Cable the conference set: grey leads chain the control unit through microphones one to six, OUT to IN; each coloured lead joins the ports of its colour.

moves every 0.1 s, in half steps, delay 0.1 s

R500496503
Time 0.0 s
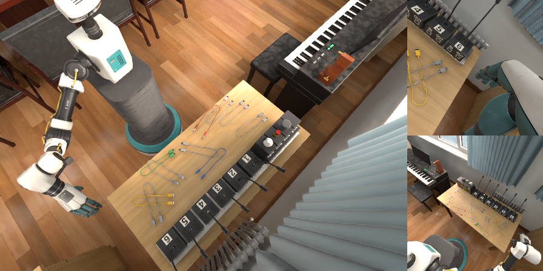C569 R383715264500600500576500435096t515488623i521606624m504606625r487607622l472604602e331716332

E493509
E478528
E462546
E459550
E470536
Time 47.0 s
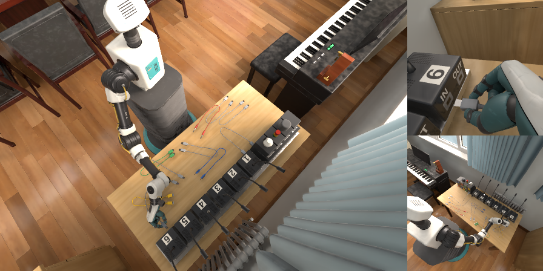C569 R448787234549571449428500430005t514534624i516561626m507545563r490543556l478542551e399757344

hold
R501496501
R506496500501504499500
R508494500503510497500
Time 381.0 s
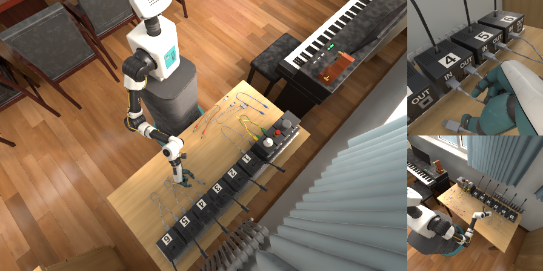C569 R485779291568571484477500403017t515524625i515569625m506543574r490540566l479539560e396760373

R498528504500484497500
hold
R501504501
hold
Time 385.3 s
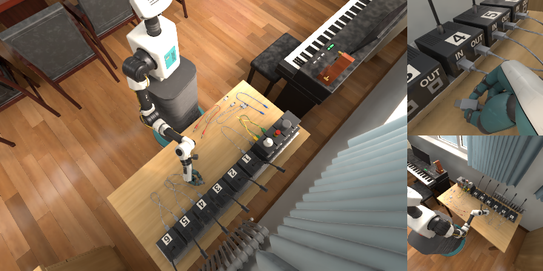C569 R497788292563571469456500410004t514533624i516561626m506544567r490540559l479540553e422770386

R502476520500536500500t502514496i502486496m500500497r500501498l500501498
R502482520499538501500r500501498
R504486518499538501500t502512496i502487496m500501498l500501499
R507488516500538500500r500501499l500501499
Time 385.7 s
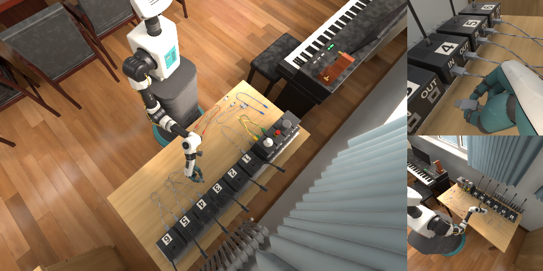C569 R497785295553571454435499424004t515533624i516561626m506544564r490541557l478541551e432770391

R517496500499528499500m500501499r499501499
R533508477500512500500r499501499
R536514463500500500500r500501499
R531508465500494500500
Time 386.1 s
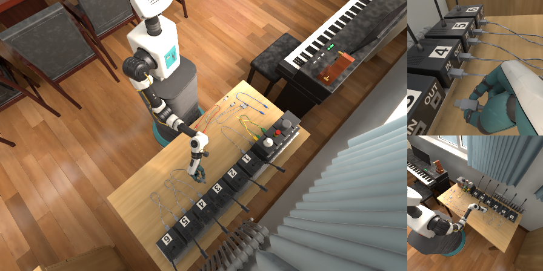C569 R502786291548571448427500432005t515533624i516561626m506545563r490542556l478542551e442768389

R517502481t502515495i502485494r500501500
Rt502513497i502487496
R501496501
hold
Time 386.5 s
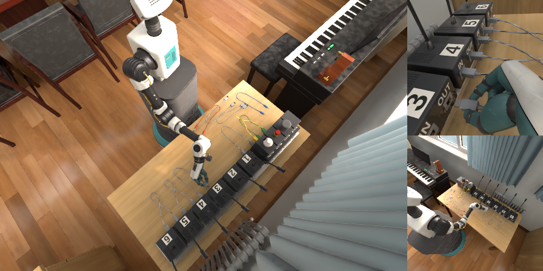C569 R504787289549571449428499430005t515533625i516561626m506545563r490543556l478542551e443767387

Rt501513496
hold
R503496500501504501500
R506494497501508501500
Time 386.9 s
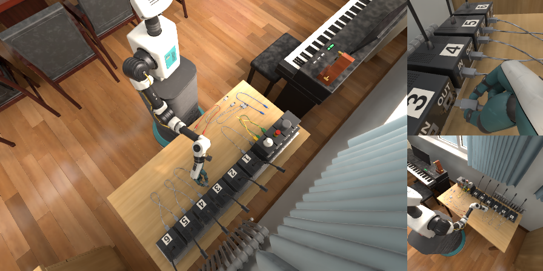C569 R504787288548571449428499431005t514533625i516561626m506545563r490543556l478542551e444767386

R510494496503510500500
R510494493503510500500
R509496495
R507494493501504501500
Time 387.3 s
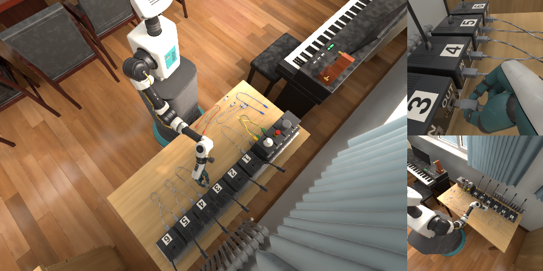C569 R506786287545573448424500435005t514534625i516561626m506545563r490543556l478542551e448764385

R507496496
R507494496
Rt503516495i502483494
Rt504518494i503481493
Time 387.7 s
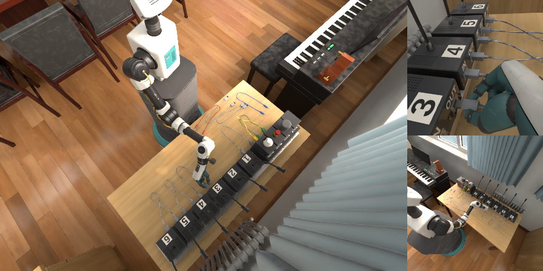C569 R506786286544573448423500436004t513534624i516561626m506545563r490543556l478542551e450764384

Rt504521493i504479492
Rt504523491i504476490
Rt505525490i503474489
Rt506526490i501474488
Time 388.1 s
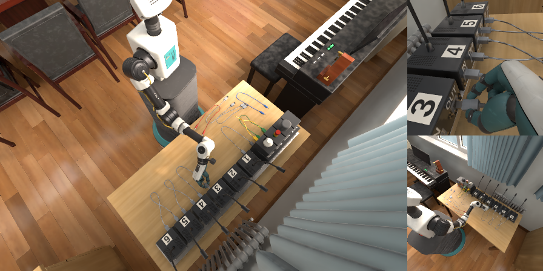C569 R506786286544573448423500436002t509536624i521560626m506545563r490543556l478542551e450764384

Rt508525490i499475488
R500498503i503474488
R494496506t509524491i505476490
R490496510t509526490i505474489
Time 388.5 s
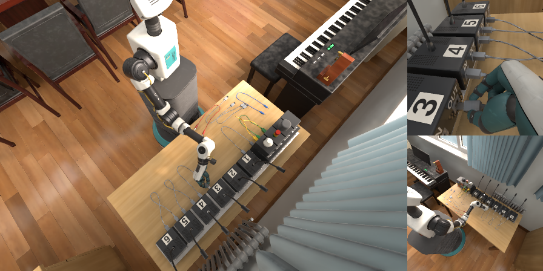C569 R507786286544573448423500436003t509534624i515560625m506545563r490543556l478542551e449764384

R488496514t508519494i504481493
R490496512t507513497i503487496
R496496510
R497496506
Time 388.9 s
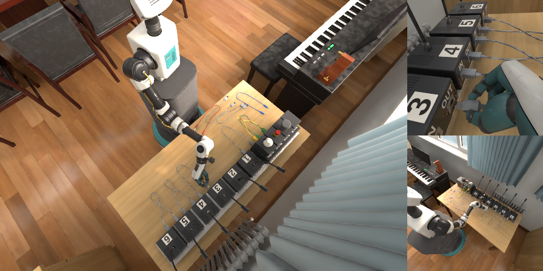C569 R505786288544573448423500436004t512533625i517561626m506545563r490543556l478542551e448765385

R498498504i500486495
hold
hold
hold
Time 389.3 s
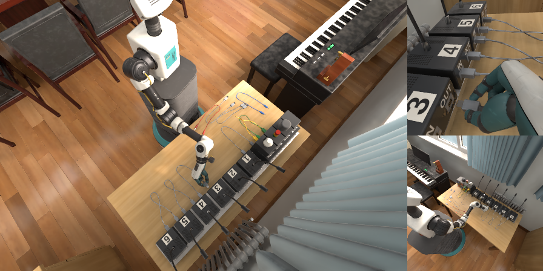C569 R505786288544573448423500436005t513533625i515561626m506545563r490543556l478542551e447765385

hold
hold
R498494504
hold
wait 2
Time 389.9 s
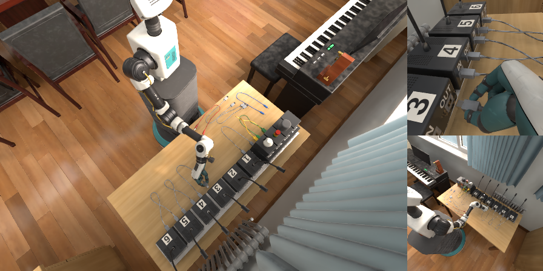C569 R505786288544573448423500436005t513533625i515561626m506545563r490543556l478542551e447765386

R499496501499496496500
R499496501495494491500
R497496500493488484500
R497494500493486481500
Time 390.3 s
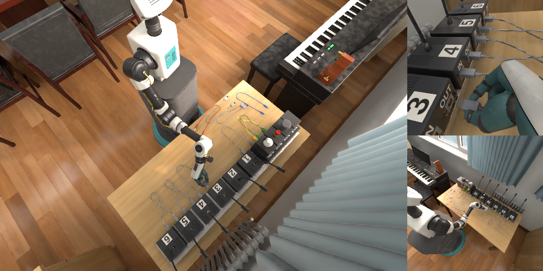C569 R505786288550569448426503433005t513533625i515561626m506545563r490543556l478542551e444766386

R497494500495488483500
R499496501495492489500
hold
hold
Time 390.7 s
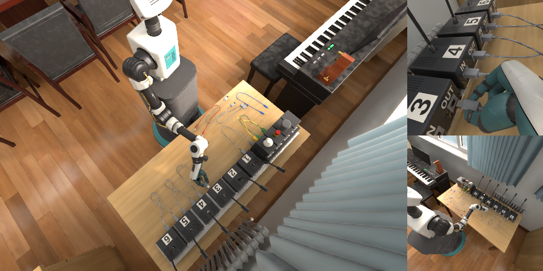C569 R505786288558563449431506428005t513533625i515561626m506545563r490543556l478542551e439768387

hold
hold
R501496501501498499500
R501496499
R504494496
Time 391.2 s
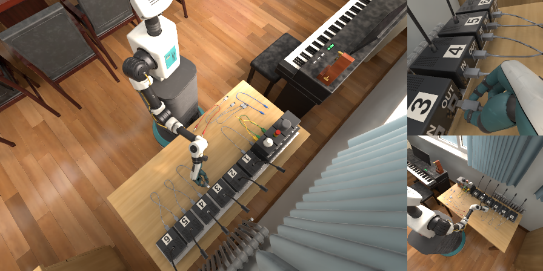C569 R505786287559563450431507428005t513533625i515561626m506545563r490543556l478542551e439768386

R506494494
R507496496
R507496496
R507496496
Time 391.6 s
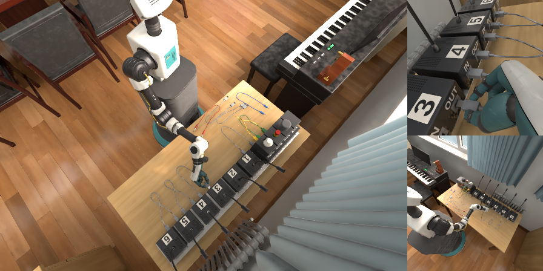C569 R506786286559563450431507428005t513533625i515561626m506545563r490543556l478542551e440767385

R507494496
hold
Rt504517494i503484494
Rt504520493i503481493
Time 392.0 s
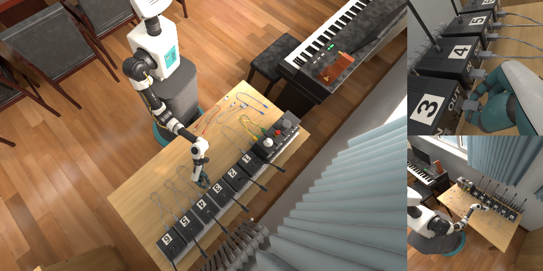C569 R507785285559563450431507428005t512533625i515561626m506545563r490543556l478542551e441767385

Rt505522492i504479492
Rt505524491i504476491
R503498500500502497500t506529488i505472487
R506498500502506496500i501471487
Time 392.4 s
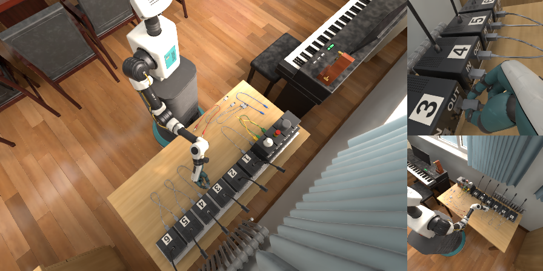C569 R506786285559564450431508428003t513535624i521561626m506545563r490543556l478542551e441767385

R508496500503508494500
R510498499504510496500
R510498496503512494500
R513496493503512494500
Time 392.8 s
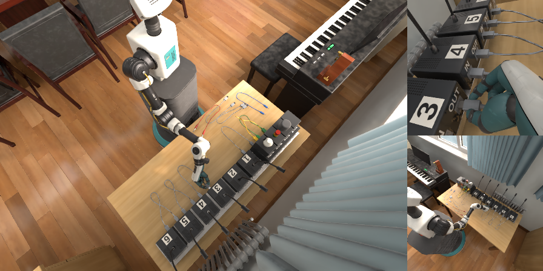C569 R507786285558563448427512433003t510535624i517561626m506545563r490543556l478542551e444766384

R516498493503512494500
R517496492504514493500
R517498492504514493500
R519496491504514493500
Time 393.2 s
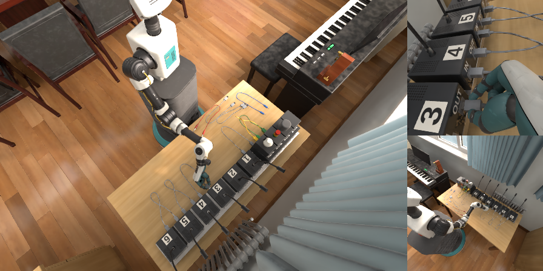C569 R508785284555562444421516440002t508536623i516561626m506545563r490543556l478542551e448764383

R520498489504512493500
R519498488503510494500
R517500489502506496500
R517500489
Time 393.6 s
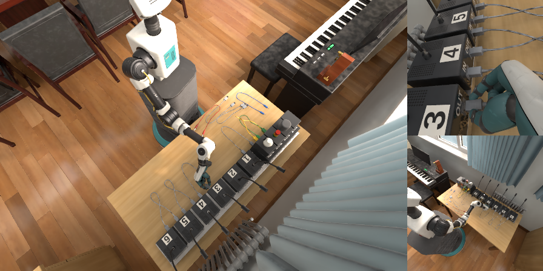C569 R509785284552562442418520447001t506537623i516561626m506545563r490543556l478542551e451762382

hold
hold
R510498493t511525490
R503496497t510517494i503479491m500500502r500499502l500499501
R501496499500500500500t509501500i500494497m500500505r500499503l501499503
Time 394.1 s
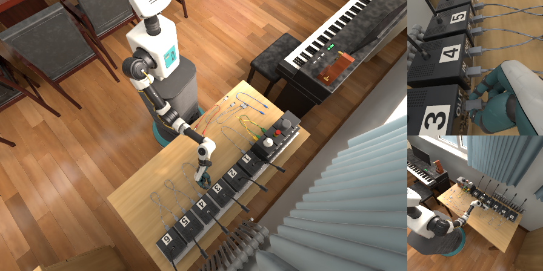C569 R509785284553562442418520447001t506537623i516561626m506545563r490543556l478541551e451762382

R500496500t509490501i499505499m500498508r500498508l501498507
Rt509489502i499507500m500499508r500498508l500499505
R499496501t506491501i499506500r500499506l500499503
R494496506498496504500t501496500r500500503l500500503
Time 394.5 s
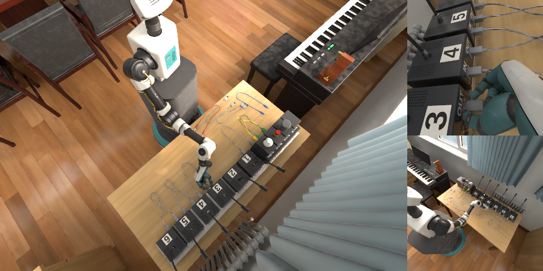C569 R509785284552563442417520447013t515528624i515568625m506543572r490540565l478539557e451763382

R493498510497490508500t501497500i499500500m500500502r500500501
R490500512497484517500i500499500
R487502515497480520500t499500500
R485502517495478524500t499501500
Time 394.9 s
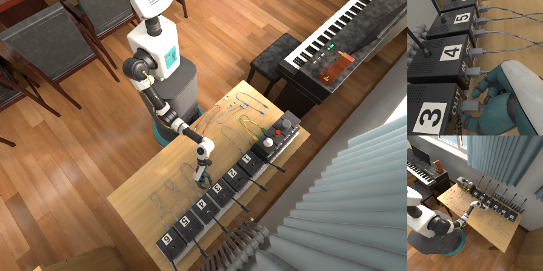C569 R507786285552566446421512440016t516525624i515568625m506543574r490540566l478539560e448764384

R485502517494478522500
R488502514494484517500
R493500510496490510500
R497498506498494504500
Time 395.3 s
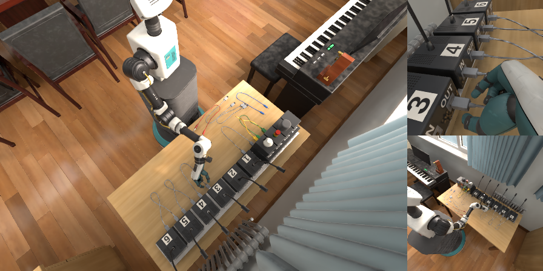C569 R505787288549570449428501431015t515526624i515568625m506543574r490540566l478539560e444766386

hold
hold
hold
Rt500504500i500495500
hold
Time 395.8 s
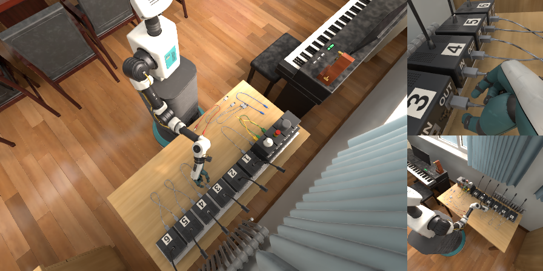C569 R505787288550571450429501430013t515527624i515567625m506543574r490540566l478539560e443766386

Rt500504500i500495500
Rt500504500i500495500
Ri501495500
Rt500503500i501494500
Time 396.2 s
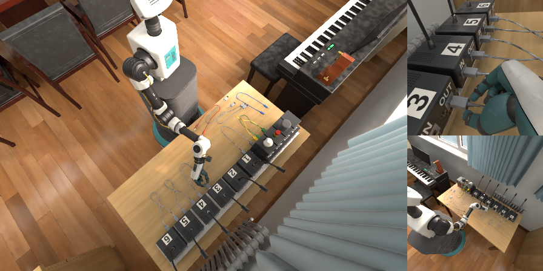C569 R505787288550571450429501430005t515532624i515561626m506543574r490540566l478539560e443766386

Rt500504500i500499500
R500496503t500504500
Rt500502500
Rt500503499i501493498m500500499r500500499
R500496503499502501500t501505498i502491497m500500497r500500497l501500498
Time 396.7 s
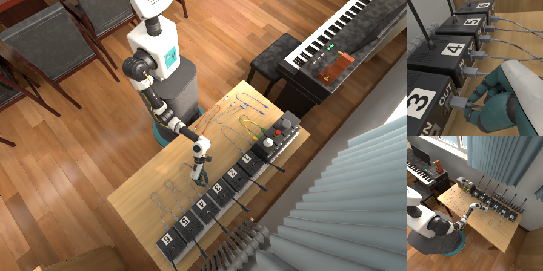C569 R505787288550571450429501430002t515535624i516560626m506543574r490540566l478539560e443767386

R504496502499506501500
R508496500499510501500i501494499m500500497r500500497l501500497
R516494496500516500500t500504499m500500497r500500497
R520494492500520500500t501505499i501493498m500500497r500500497l500500498
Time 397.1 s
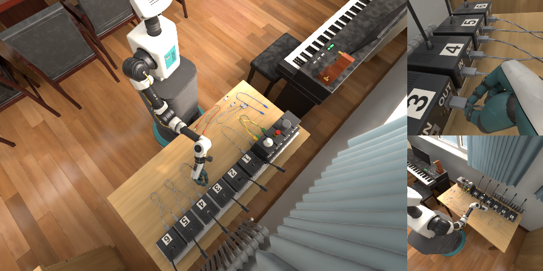C569 R505787288547571447425500433000t515537623i516555625m507544571r490540563l479540557e446766386

R523494489500522500500t502507498i502491497m500500497r500500497l500500498
R524494488499520499500t503508498i502489496m500500497r500500497l500501498
R524494485499516499500t503509497i502488495m500500497l501501498
R520496486499510499500t503511497i502486495m500500497r500501498l500501498
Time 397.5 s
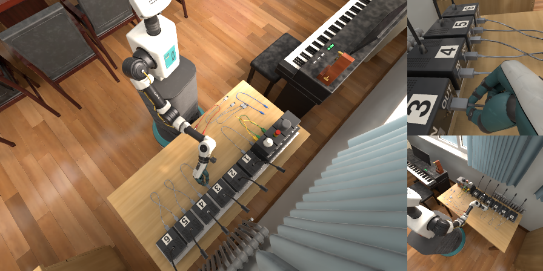C569 R506787287538572442417499445000t512539623i516556625m507544567r490540559l479540554e454762384

R520496486m500500497r500501498l500501498
R520496486m500501498
Ri503484494m500501498r499501499l500501498
hold
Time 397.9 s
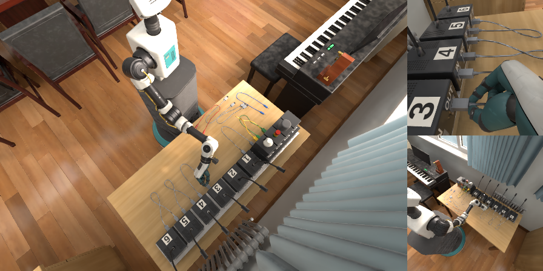C569 R507787287536572440415499448000t511541622i516557626m507545563r490541557l478542552e455761384

hold
R510496490499498499500t505506498i502486495m500500501l500500501
R502496496500500500500t505498500i501496498m500500502r500500502
R497496497t504488502i499508500m500499506r500499506l501498504
R496494501t504485502i499512500m499499510l501497507
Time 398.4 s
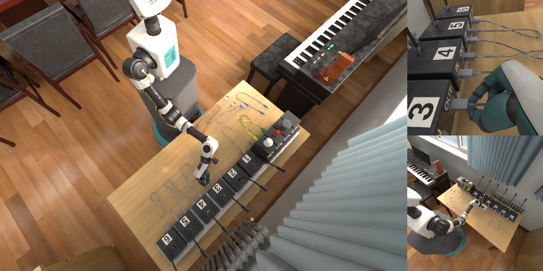C569 R506787287536572441414500448000t512538622i516557625m507544566r490541559l478541553e454762384

R493482507t504484502i499514500
R487468515t505486502i500507500m500500505r500500502l500499504
R468448533t501496500i500502500r500500502
R452436548500496500500t500501500i500499500r500500502
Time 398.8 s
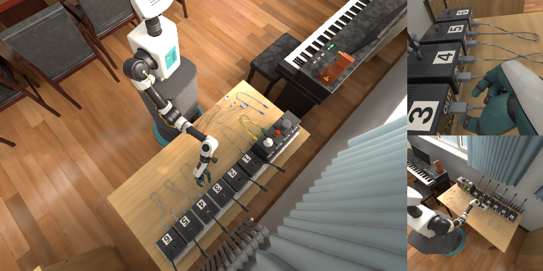C569 R504782289536572440415499448020t516522625i515570625m506544574r490541564l478539559e452764386

R444446551500484500500t499503500r500500502
R442468541500470500500
R446488530499460501500
R453494523497458500500
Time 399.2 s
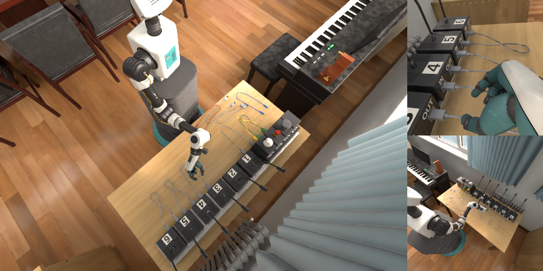C569 R493775297545572447424500435017t515524625i515569625m507544574r490541566l478539559e437770392

R457498522499458499500
R458498520499458499500
R458498520500458500500
R460498519500460500500
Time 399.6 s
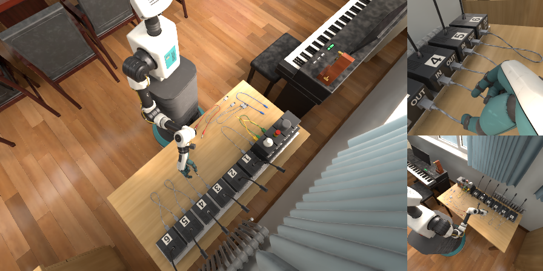C569 R485775301558571461445499417017t515525625i515569625m507544574r490541566l478539559e415771391

R466500516500466500500
R474500514500474500500
R487500510500484500500
hold
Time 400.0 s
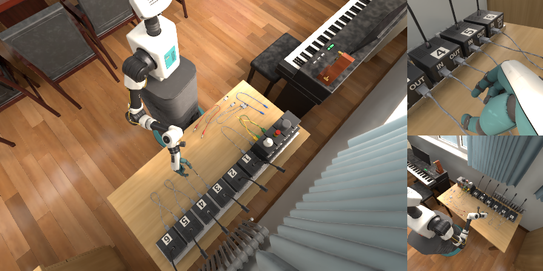C569 R480776304565571472461499408017t515525625i515569625m507544574r490541566l478539559e397766386

hold
hold
hold
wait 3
R503498500
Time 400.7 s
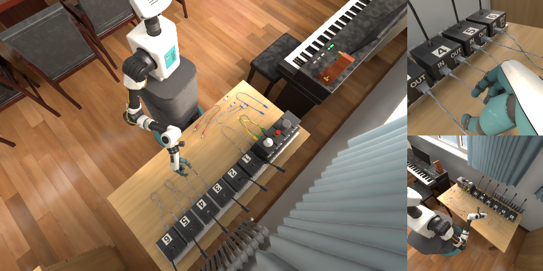C569 R480776304565571473462500408017t515525625i515569625m507544574r490541566l478539559e396766386

hold
hold
hold
hold
B499504506
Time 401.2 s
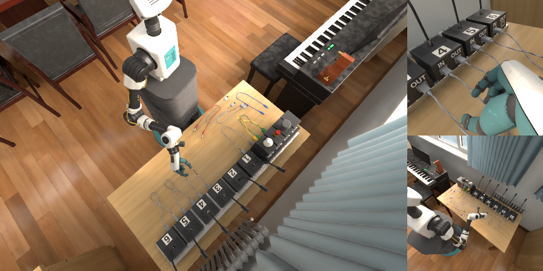C569 R480776304565571473462500408017t515525625i515569625m507544574r490541566l478539559e397766386

B498510518
B496517532
B494524544
B492530555
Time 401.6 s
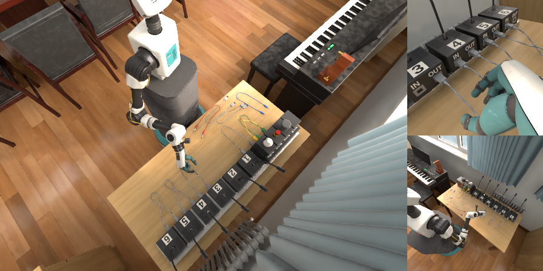C569 R494776313567571478469500405017t515525625i515569625m507544574r490541566l478539559e405766389

B490535564
B489539572
B488542577
B487543580
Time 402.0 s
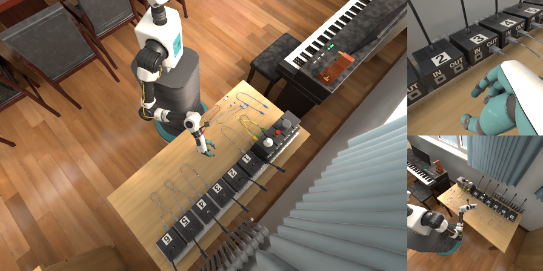C569 R526776342570571492489500401017t515525625i515569625m507544574r490541566l478539559e422766398

B487543581
B488542578
B489540573
B489537567
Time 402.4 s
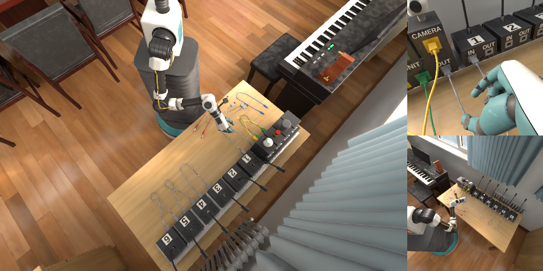C569 R553776381570571507511499401017t515525625i515569625m507544574r490541566l478539559e440766411

B491532560
B493526549
B495520537
B497513524
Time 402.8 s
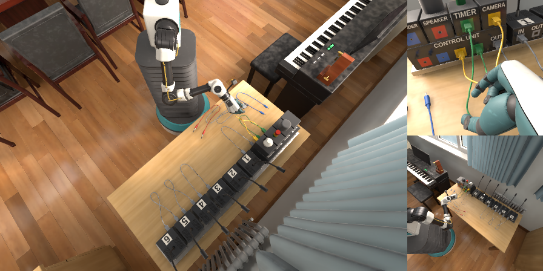C569 R566776409568571517525499403017t515525625i515569625m507544574r490541566l478539559e449765422

B498506511
hold
hold
hold
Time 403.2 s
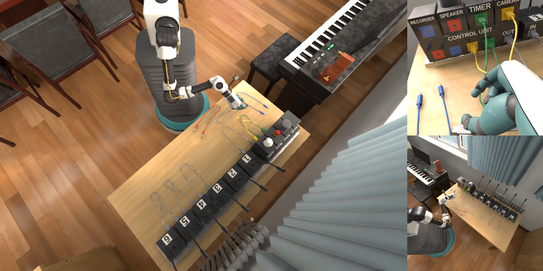C569 R567776412567571519527500404017t515525625i515569625m507544574r490541566l478539559e450765424

hold
hold
R496500502500496500500
R492504501500492500500
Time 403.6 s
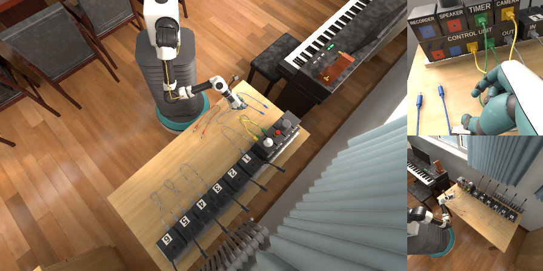C569 R567776413567571519528500404017t515525625i515569625m507544574r490541566l478539559e450765424

R484512497500484500500
R478516498500476500500
R474522500500474500500
R478524502502476500500
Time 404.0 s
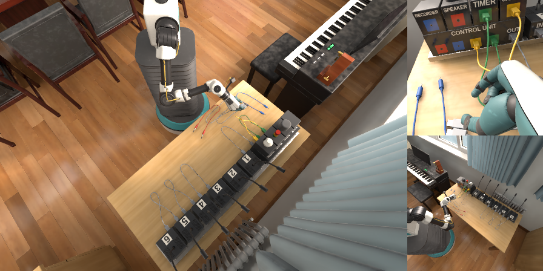C569 R563779412564571528540500409017t515525625i515569625m507544574r490541566l478539559e443759413

R486524505502482500500
R494520505
hold
R500504504
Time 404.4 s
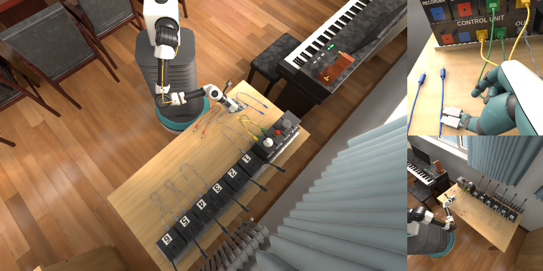C569 R561784413562571534548500412017t515525625i515569625m507544574r490541566l478539559e440756410

hold
hold
hold
R511502507498498500500
R524508516
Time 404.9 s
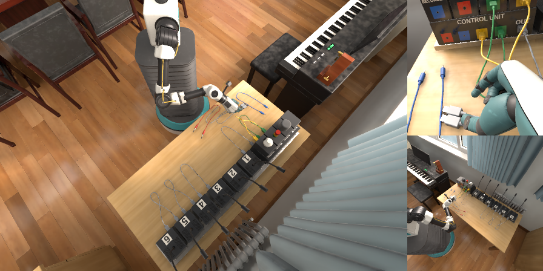C569 R561784413562571534548500412017t515525625i515569625m507544574r490541566l478539559e440756411

R539514527
R547518534500498498500
R552522538
R551526536500498500500
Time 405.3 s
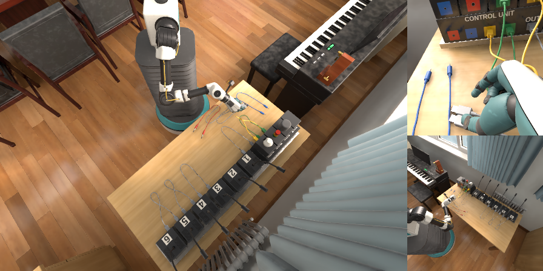C569 R568787418562571534549500413017t515525625i515569625m507544574r490541566l478539559e448766425

R541530530500498500500
R528534522
R513530511
R506518503
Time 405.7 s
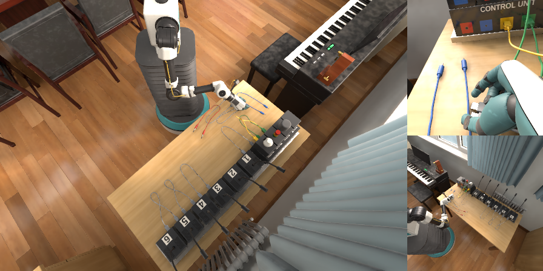C569 R576794423561571535550500413017t515525625i515569625m507544574r490541566l478539559e454770434

R500508496
R499502490
R497498486
R493498485
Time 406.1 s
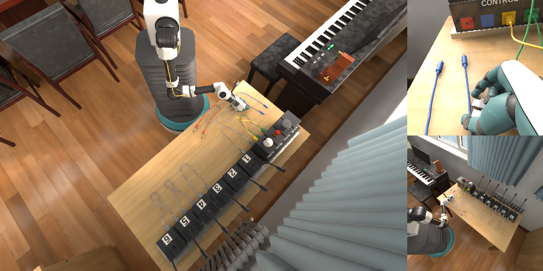C569 R576796422561571535550500413017t516524625i515569625m507544574r490541566l478539559e454769433

R487498487
R483498489
R481498494
R481498494t498500499
